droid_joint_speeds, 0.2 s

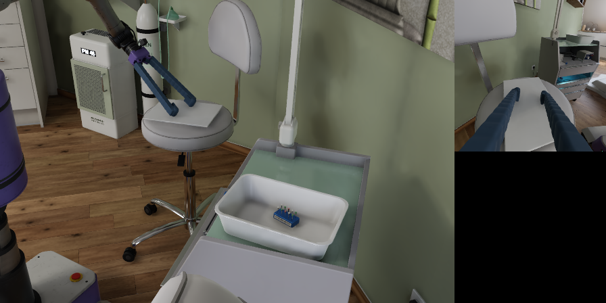R joints -13 85 56 -55 74 -33, 846 -148 725, -9 -82 -56, -99 15 -6, 80. Torso joints 244. Camera -655 -1233 1561, 75 43 -50, 51 -86 1

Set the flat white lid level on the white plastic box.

[-0.06, -0.12, 0.35, -0.17, -0.18, 0.16, 0.58, -0.001]
